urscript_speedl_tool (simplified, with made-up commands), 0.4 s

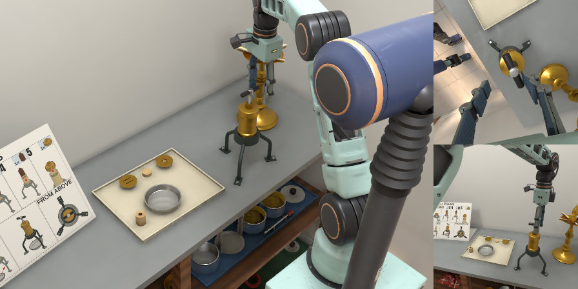R 145 858 1288, 0 100 -1, -51 1 86, 66. Base. Camera 1145, 2 64 77, 100 -2 0

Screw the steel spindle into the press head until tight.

speedl(in_tool([0.010, 0.020, -0.003, 0.00, 0.01, -0.07]), a=5)
rq_move(153)
set_base([0.000, 0.000, 0.000])
